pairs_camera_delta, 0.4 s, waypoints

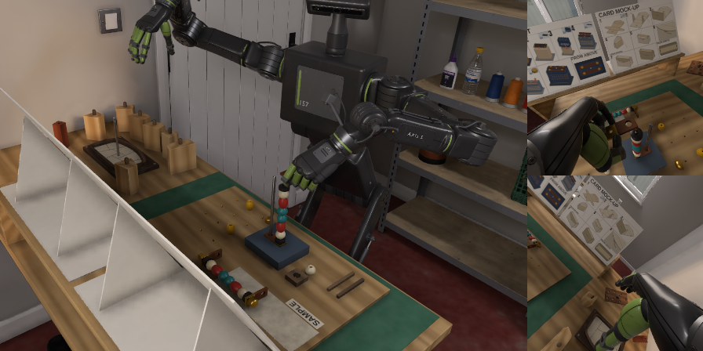R -309 -348 1405, -5 86 50, -61 37 -70, 96, tips 15 -12 123, 21 106 124, 4 106 125, -13 107 122, -28 104 102. L 73 18 1130, -33 61 72, 75 -29 59, 9, tips 18 -30 106, 18 -63 108, 6 -45 63, -10 -43 56, -22 -42 51. Base. Camera 817, 5 -87 -50

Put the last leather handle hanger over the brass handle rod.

R: position x=+0 y=+0 z=+0 rotation rx=-0.1 ry=+0.0 rz=+0.0 | L: position x=-27 y=-12 z=+40 rotation rx=+0.5 ry=+0.0 rz=-0.5 grip=-9 thumb thumb_x=+0 thumb_y=-6 thumb_z=-3 index index_x=+1 index_y=+8 index_z=-3 middle middle_x=+0 middle_y=+0 middle_z=+0 ring ring_x=+0 ring_y=+1 ring_z=+1 little little_x=+0 little_y=+0 little_z=+0 | base forward=+0 left=+0 turn_left=+0.0
